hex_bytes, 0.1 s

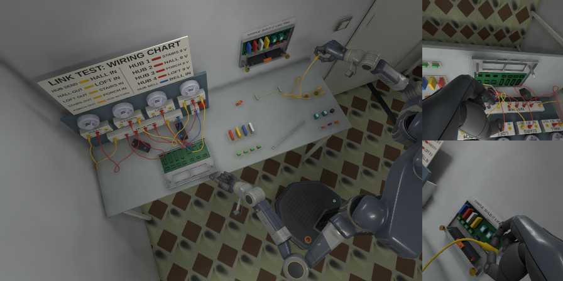R 490 1083 856, -49 80 34, -66 -60 46, 0, tips 18 35 106, 20 56 108, 7 45 63, -10 43 56, -22 42 51. L -28 1233 280, -89 0 45, -12 -97 -23, 16, tips 15 -25 125, 15 -69 126, 7 -44 74, -10 -40 66, -21 -39 59. Base. Camera 1474, -3 93 36, 100 3 0

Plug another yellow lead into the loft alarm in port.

81C85879A7C27FD802FFF800800800800800800800800800800800800800800800800800800800800800D4A800800800800800800800800800800800800800800800800800800
